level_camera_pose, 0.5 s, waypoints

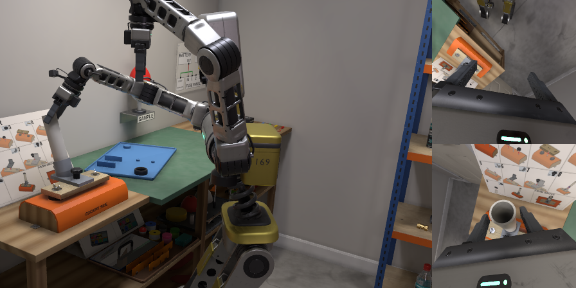R -535 398 1553, -50 85 -15, -1 17 98, 66. L -192 181 1270, 0 100 0, 10 0 -100, 110. Base. Camera 696, 2 28 96, 100 -7 0
R366600638450585485499517598066 L452545567500600500510500400110 B500500500

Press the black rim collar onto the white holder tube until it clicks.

R379592646450585485500517598069 L452545568 B499500500
